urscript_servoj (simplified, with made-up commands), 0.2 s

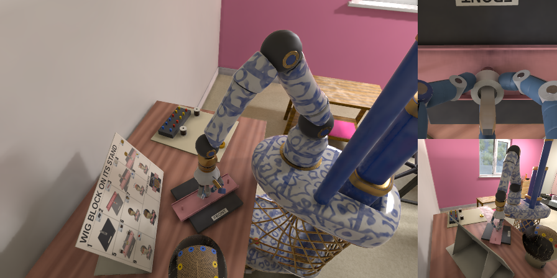R joints -48 31 3 121 -3 28 16, 305 298 63, 0 0 -100, 80 60 -1, 28, tips 0 -22 145, 19 11 145, -19 11 146. Torso joints 516. Base. Camera 51 697 823, 37 -59 -71, -84 -55 2
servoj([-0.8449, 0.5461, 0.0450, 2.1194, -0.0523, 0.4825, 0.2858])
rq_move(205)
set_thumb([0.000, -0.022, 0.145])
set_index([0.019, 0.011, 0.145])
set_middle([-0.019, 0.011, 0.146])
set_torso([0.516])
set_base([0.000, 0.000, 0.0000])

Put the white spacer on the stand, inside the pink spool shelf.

servoj([-0.8480, 0.5900, 0.0415, 2.1210, -0.0567, 0.4330, 0.2890])
rq_move(232)
set_thumb([0.000, -0.012, 0.141])
set_index([0.004, 0.004, 0.138])
set_middle([-0.004, 0.003, 0.138])
